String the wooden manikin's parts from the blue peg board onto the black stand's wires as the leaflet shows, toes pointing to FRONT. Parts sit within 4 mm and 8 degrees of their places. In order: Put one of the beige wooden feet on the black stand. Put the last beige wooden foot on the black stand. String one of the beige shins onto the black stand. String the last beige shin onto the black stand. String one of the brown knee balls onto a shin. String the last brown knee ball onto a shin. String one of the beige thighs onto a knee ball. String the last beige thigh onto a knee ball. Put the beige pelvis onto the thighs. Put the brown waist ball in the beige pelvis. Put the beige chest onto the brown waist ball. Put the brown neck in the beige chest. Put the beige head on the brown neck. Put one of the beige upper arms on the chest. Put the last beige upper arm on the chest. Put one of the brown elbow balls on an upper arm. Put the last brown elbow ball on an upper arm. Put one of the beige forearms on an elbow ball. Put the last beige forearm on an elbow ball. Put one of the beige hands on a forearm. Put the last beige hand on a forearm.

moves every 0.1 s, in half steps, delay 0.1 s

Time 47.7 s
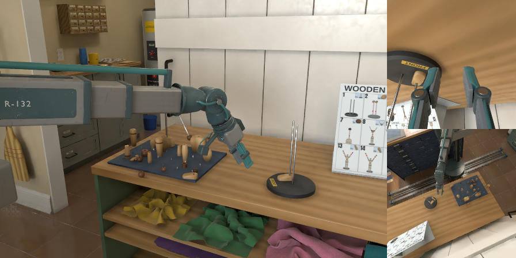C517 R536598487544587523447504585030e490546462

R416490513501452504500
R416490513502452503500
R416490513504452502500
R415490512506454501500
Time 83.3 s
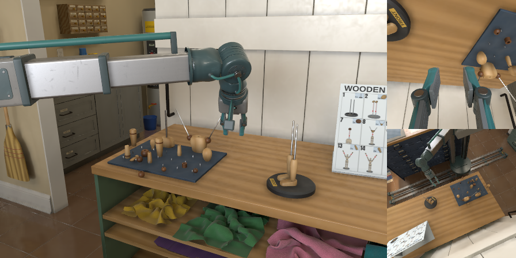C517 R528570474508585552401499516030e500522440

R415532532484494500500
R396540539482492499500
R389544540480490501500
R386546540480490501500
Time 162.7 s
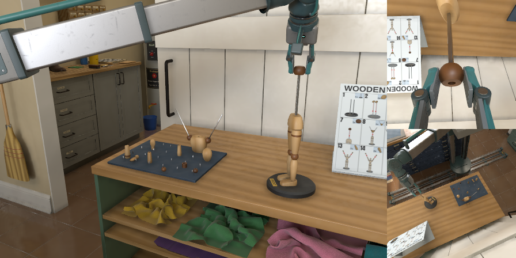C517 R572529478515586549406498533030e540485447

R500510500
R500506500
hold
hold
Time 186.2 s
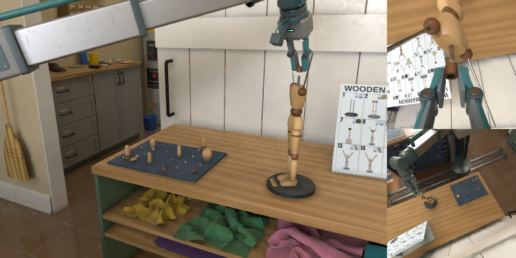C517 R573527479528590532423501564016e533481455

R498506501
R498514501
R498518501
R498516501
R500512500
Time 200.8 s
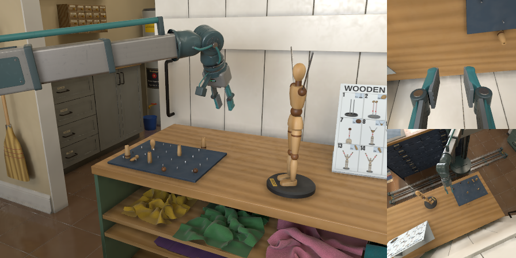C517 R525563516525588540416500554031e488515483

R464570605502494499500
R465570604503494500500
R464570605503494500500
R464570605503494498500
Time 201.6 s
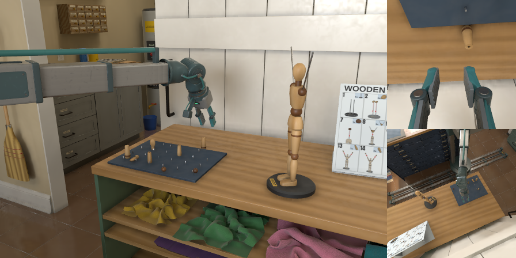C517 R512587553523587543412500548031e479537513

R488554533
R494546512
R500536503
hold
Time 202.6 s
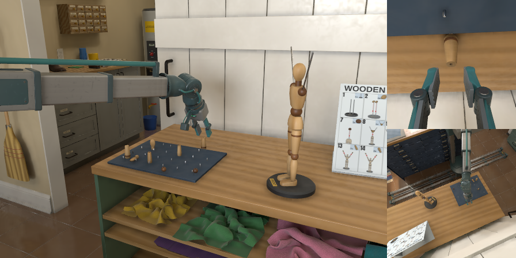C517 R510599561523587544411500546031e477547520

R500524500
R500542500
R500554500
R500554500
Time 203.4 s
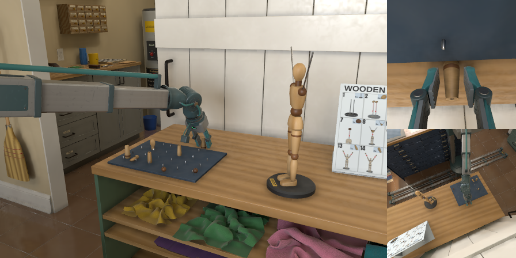C517 R510611561523587544411500546031e477558520

R500502500
R500500500501500502469
hold
hold
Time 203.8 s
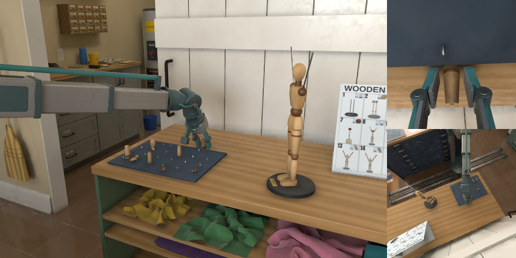C517 R510612561523587544411500546031e477559520

hold
hold
hold
hold
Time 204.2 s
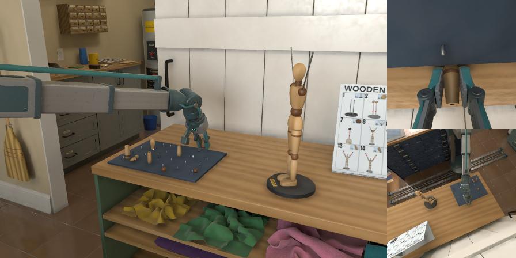C517 R510612561523587545411499546019e477559520

hold
R500486500
R503470498499500498500
R516450488496502498500
R530438476494502499500
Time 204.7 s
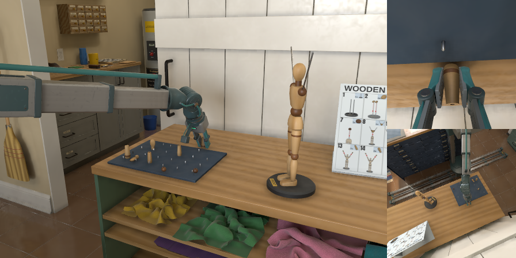C517 R510610561523587545411500546019e477557520

R545420464490504500500
R555408454487506500500
R561398449486506498500
R563396447486506498500
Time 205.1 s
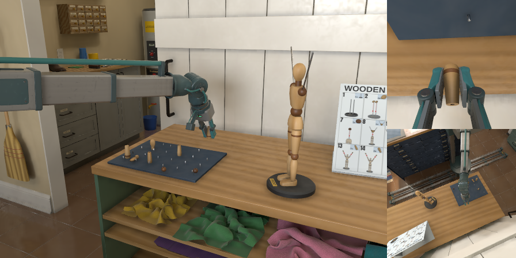C517 R516597555524589540412502548019e483544518

R564394449486506498500
R564394449484506500500
R564394446484506500500
R563394447484506500500
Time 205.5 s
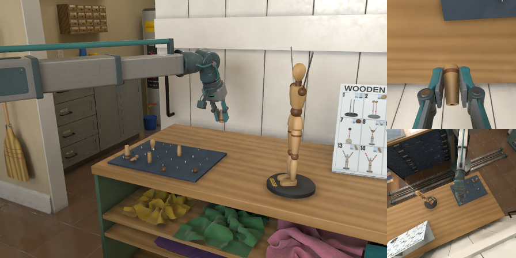C517 R527579546526592531414507551019e492527514

R563396447486506498500
R563394447486508498500
R563394447486508498500
R563394447484506500500
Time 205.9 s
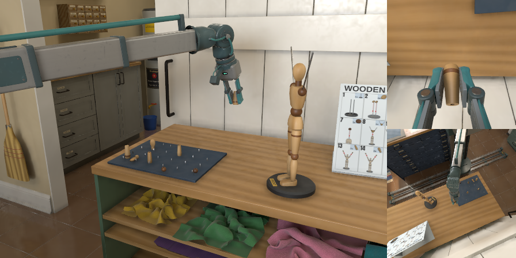C517 R538560537527594522416512553019e502509511

R563396447486506498500
R563396447486506498500
R563396447486506498500
R564394446484506500500
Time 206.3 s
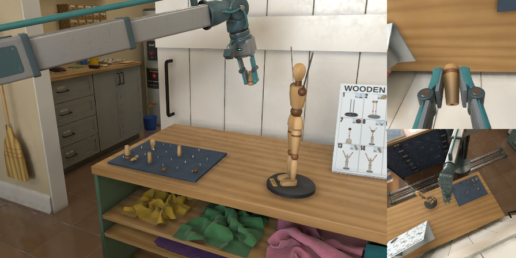C517 R548544529528595514418516555019e512492508

R566394448483506498500
R564394449485506497500
R563394447485506497500
R560400450486506498500
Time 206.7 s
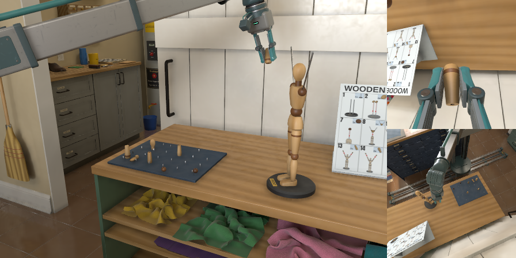C517 R561523518530595503420523556019e522475506

R552414456489506499500
R543436464490506500500
R526470469
R514502473
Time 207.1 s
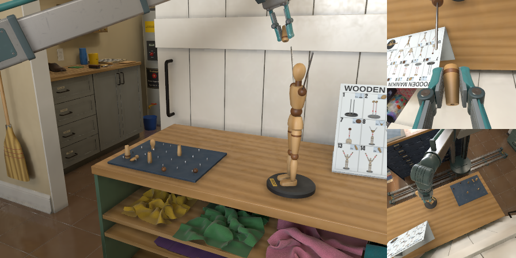C517 R570507510530595495422528557019e531461503

R504524479499500498500
R500528484
hold
hold
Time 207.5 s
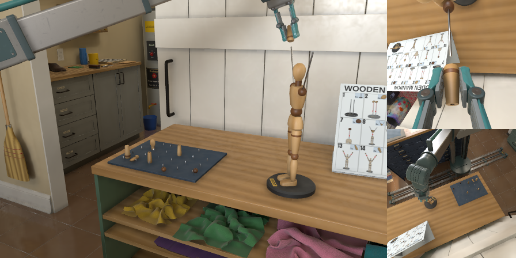C517 R572509506531595493423529557019e533462500

hold
hold
R502506496
R501512492502498499500
R503516490
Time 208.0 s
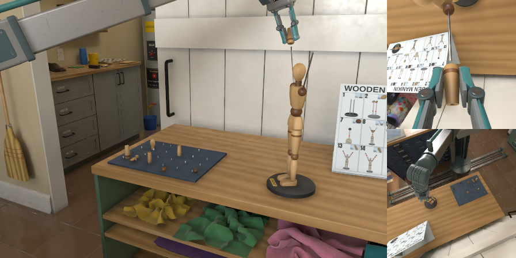C517 R572510505531595493423529557019e533464500

R501514492
R501512494
R501510494
hold
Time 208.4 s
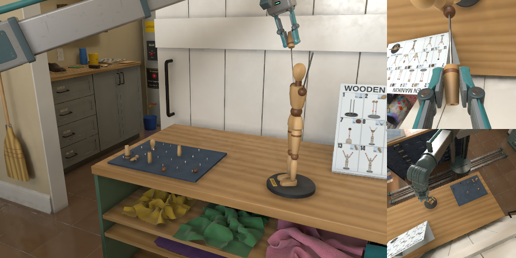C517 R572513504531595494423529556019e532466498

hold
hold
R499512493
R499528486
R499546476
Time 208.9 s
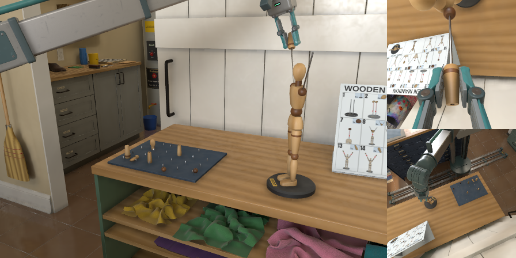C517 R572514504531595494423529556019e533467497

R499560470
R500566464
R500568464
R500568464
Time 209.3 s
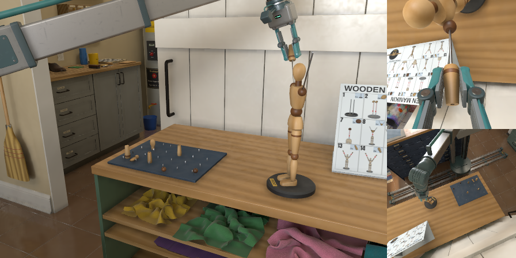C517 R572523499531595494423529556019e532475493

R501564466
R500550472
R499536480500498500510
hold
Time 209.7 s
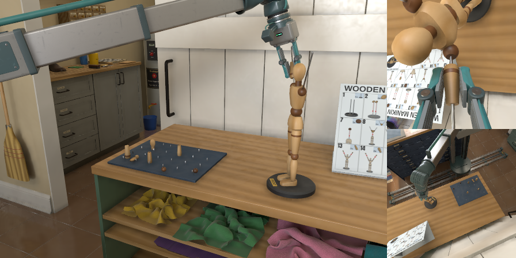C517 R572534493531595494423529556019e532485487

hold
hold
R500500500
hold
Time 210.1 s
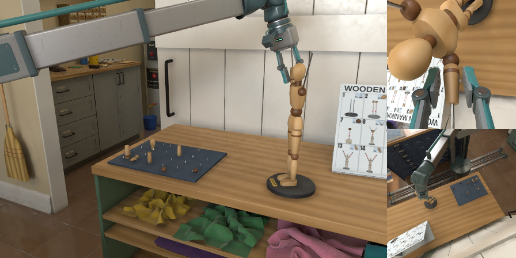C517 R572536492531595494422529556029e531487486

hold
R496484501
R488466502500500500503
R477444506500502500500
R465436507502504499500
R450458514503508498500
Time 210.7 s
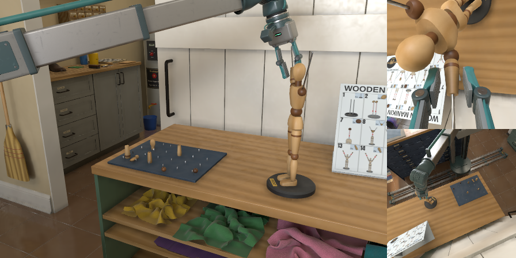C517 R570532492531595494422529556031e530483486

R434490519503514498500
R413528528505522496500
R399548534506528495500
R389558540508530494500
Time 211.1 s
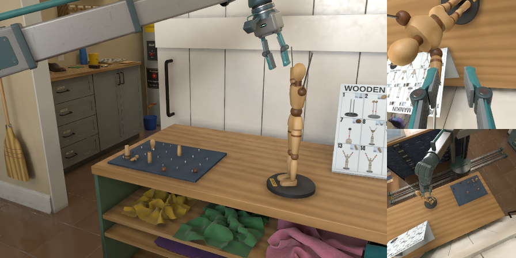C517 R562527494532595494426529561032e519480489

R386560540509532493500
R384560541509532493500
R386562540509532493500
R383562539509530493500
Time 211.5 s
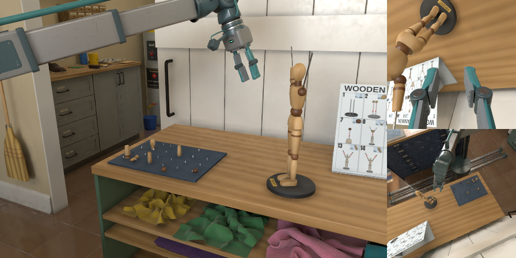C517 R540538502535593492442528576032e498490495

R385560538509530493500
R385560538511530494500
R386560540511530494500
R384560541511530494500
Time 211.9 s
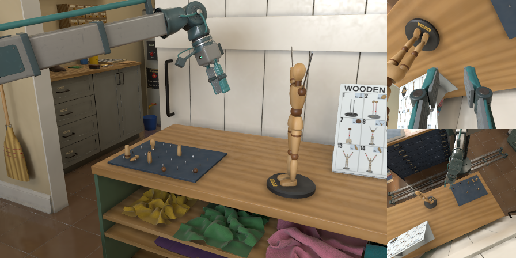C517 R520549508538592491458526587032e478501501

R384560541509530493500
R384560541509530493500
R386560540511530491500
R386562540512530493500
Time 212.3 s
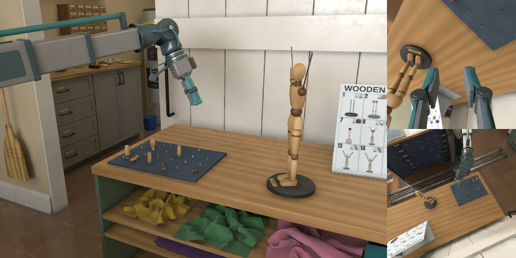C517 R500559516541591489476522595032e457511506

R385560538512530493500
R384560541512530493500
R384560541511530491500
R384560541511530491500
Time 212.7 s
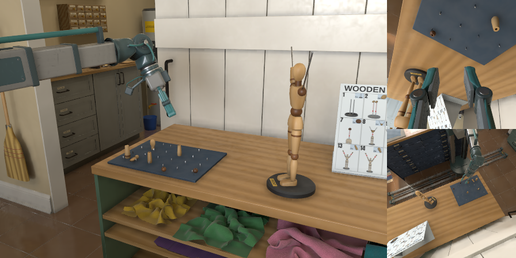C517 R480570523543589488495516599032e438521512

R385560538512530493500
R385560538514530492500
R387560538514528492500
R393558536512526493500
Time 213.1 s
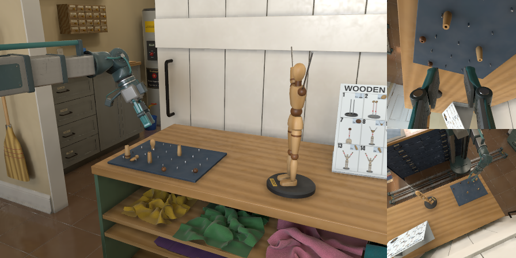C517 R459580529546588486514508599032e418530517

R405552532511524494500
R432552524508518497500
R460550514506510498500
R485546507
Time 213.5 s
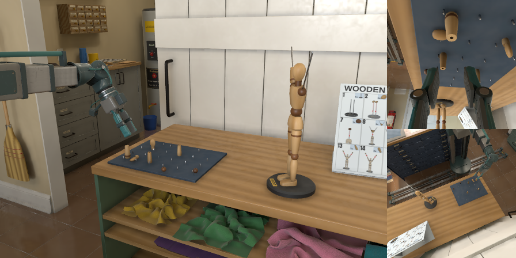C517 R442590535548587485528501596032e403539522

R496536501
R498522501
hold
R500502500
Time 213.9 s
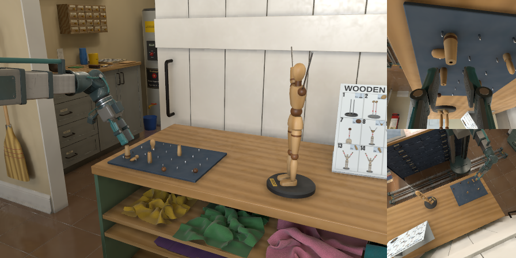C517 R440597536548587485530500595032e401545523

hold
hold
R500510500
R500524500
R500544500
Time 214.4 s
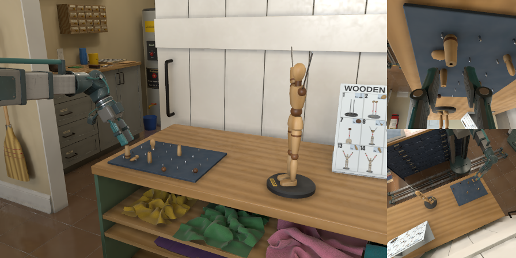C517 R440598536548587486530500595032e401545523

R502556499499500498500
R502554499
R500544500
R498528501
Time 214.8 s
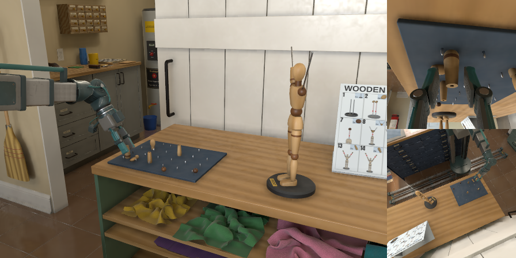C517 R441606536548586485530500595032e401552523

R499516498
R500506500
hold
R500500500500500500468
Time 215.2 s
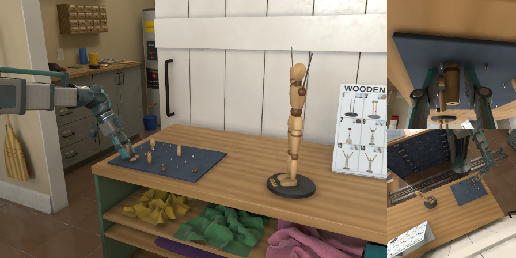C517 R441610536548586485530500595032e401556523

hold
hold
hold
hold
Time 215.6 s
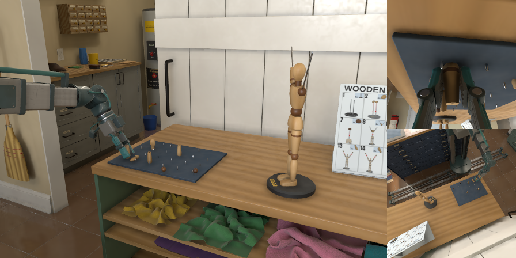C517 R441610536548586485530500595019e401556523

hold
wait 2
R500486500
R503472498
R518462488501496502500
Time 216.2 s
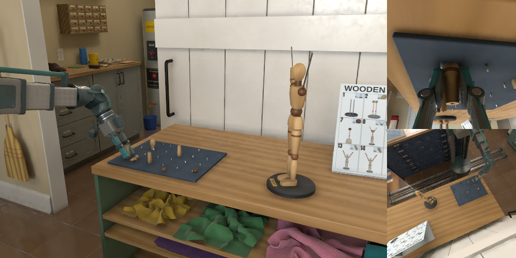C517 R441609536548586485530500595019e401555523

R537460476504490502500
R560452460507484502500
R579440448508480501500
R588430440510478500500
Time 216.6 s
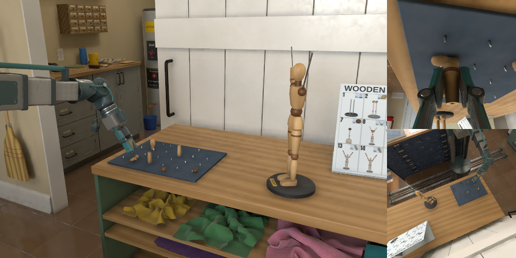C517 R446602532548587489525498597019e406549518

R594428438510476500500
R594428438510476500500
R594428438509476498500
R594428438510476497500
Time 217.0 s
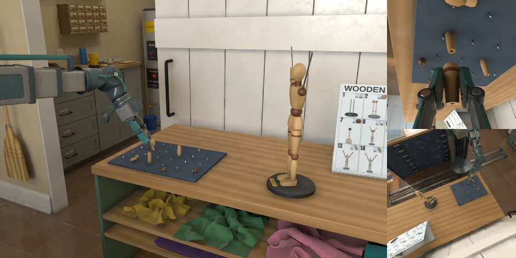C517 R460592523548588499513493599019e418538503

R595428437510476497500
R595428437510476497500
R594428438509476495500
R594428438509476495500
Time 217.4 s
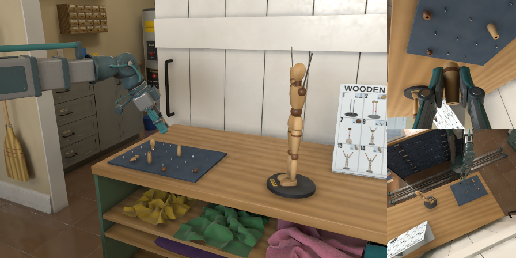C517 R478577511547587513497486599019e432528488

R594428438511476494500
R595428437511476494500
R595428437511476494500
R594426438511476494500
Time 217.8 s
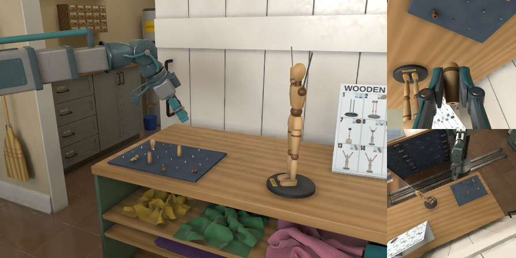C517 R495565500547585526482481596019e446519473

R594428438511476494500
R594428438511476494500
R594428438511478494500
R594426438511478491500
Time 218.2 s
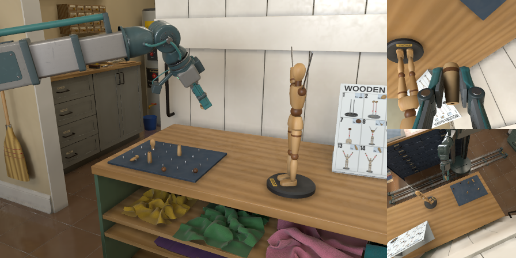C517 R511552489545581538467476591019e463510459

R593428437511478491500
R594428438511478491500
R594428438511478491500
R594428438511478491500
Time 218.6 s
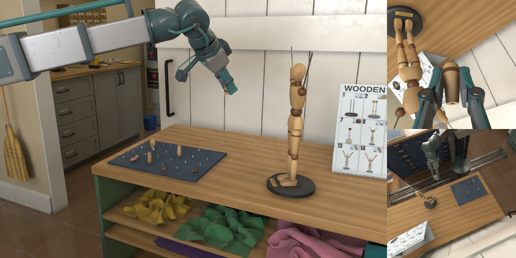C517 R527539478542576549454472584019e479501445

R593426437513478490500
R593426437513478490500
R594428438513478490500
R594428438511478488500
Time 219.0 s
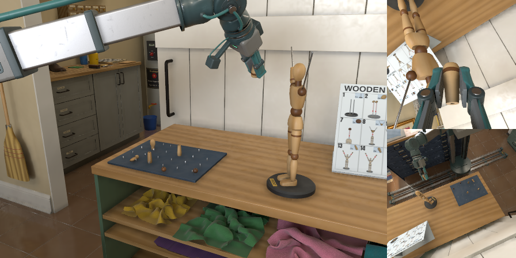C517 R544526467539570559442469575019e497492431

R594426438511480488500
R593426437511480488500
R588430440513482490500
R577442449511484491500
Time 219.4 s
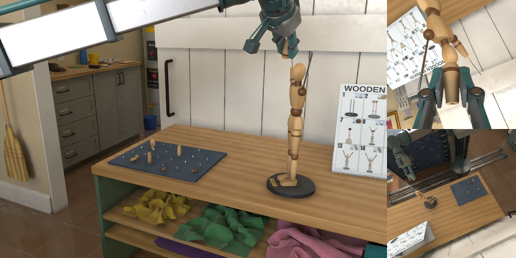C517 R560514457535564569431468565019e516484417

R560458463509488493500
R536486484505492493500
R518512501
R507526512502498499500
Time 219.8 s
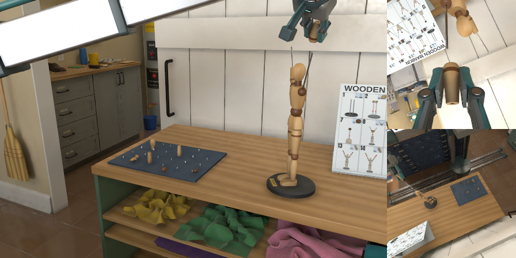C517 R572505449532558575424468557019e529479408

R504528515
R502518509
hold
hold
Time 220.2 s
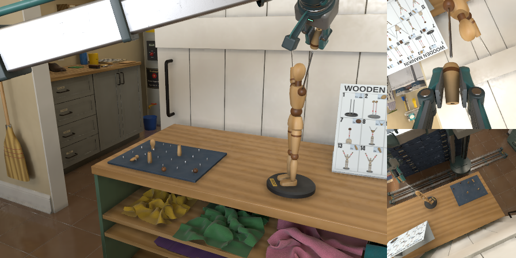C517 R573510451531557576423468556019e530483409

hold
R499506506
R497512510500502500500
R497516510
R499514508
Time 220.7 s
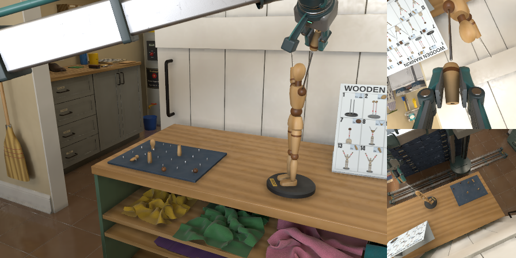C517 R572511452532557576423468556019e530484410

R499512506
R499510506
hold
hold
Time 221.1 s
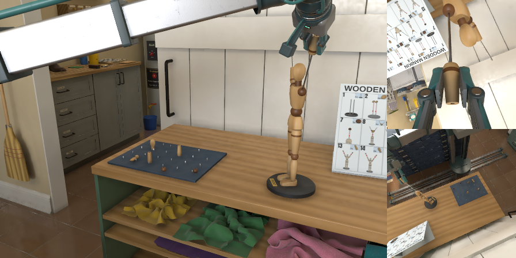C517 R572513453532557575424468556019e530486411

hold
R501514507
R501528514
R501546524
